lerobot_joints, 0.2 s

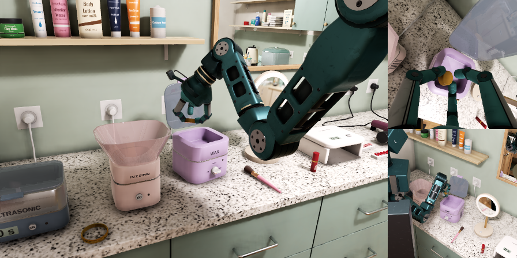R joints 42 26 111 35 -106 91, 490 -302 1079, 34 -44 -83, -61 -78 16, 25, tips 0 -24 152, 11 7 148, -21 12 152. Torso joints 775. Camera 168 508 1362, 33 -87 -35, -93 -36 2
{"j1.pos": 41.5, "j2.pos": 25.8, "j3.pos": 110.5, "j4.pos": 35.2, "j5.pos": -106.2, "j6.pos": 91.3, "grip.pos": 17, "thumb_x.pos": 0.0, "thumb_y.pos": -24.5, "thumb_z.pos": 152.0, "index_x.pos": 11.3, "index_y.pos": 6.5, "index_z.pos": 147.8, "middle_x.pos": -21.1, "middle_y.pos": 12.2, "middle_z.pos": 152.2, "t1.pos": 775.4}

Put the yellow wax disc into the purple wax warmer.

{"j1.pos": 46.0, "j2.pos": 31.5, "j3.pos": 97.3, "j4.pos": 36.3, "j5.pos": -108.1, "j6.pos": 89.0, "grip.pos": 7, "thumb_x.pos": 0.0, "thumb_y.pos": -15.9, "thumb_z.pos": 148.9, "index_x.pos": 12.0, "index_y.pos": 6.5, "index_z.pos": 148.5, "middle_x.pos": -10.6, "middle_y.pos": 4.7, "middle_z.pos": 147.2, "t1.pos": 775.4}
